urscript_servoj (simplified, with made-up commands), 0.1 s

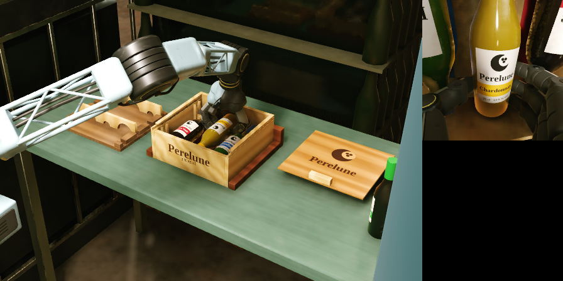R joints 42 70 51 64 138 -55 97, 925 -236 950, 19 17 -97, 8 98 18, 56, tips 0 -41 176, 30 38 178, 0 39 178, -30 39 178. Torso joints 586. Base. Camera -517 -1005 1943, 73 42 -54, 49 -87 0
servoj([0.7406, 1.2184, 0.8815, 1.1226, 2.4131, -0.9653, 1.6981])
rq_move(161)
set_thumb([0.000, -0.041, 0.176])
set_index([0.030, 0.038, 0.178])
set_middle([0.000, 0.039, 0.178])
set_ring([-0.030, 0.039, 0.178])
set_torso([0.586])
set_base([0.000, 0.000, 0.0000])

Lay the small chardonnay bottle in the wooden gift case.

servoj([0.7360, 1.2241, 0.8788, 1.1137, 2.4135, -0.9723, 1.6987])
rq_move(158)
set_thumb([0.000, -0.042, 0.176])
set_index([0.030, 0.039, 0.178])
set_middle([0.000, 0.040, 0.178])
set_ring([-0.030, 0.040, 0.178])
set_base([0.000, 0.000, -0.0003])
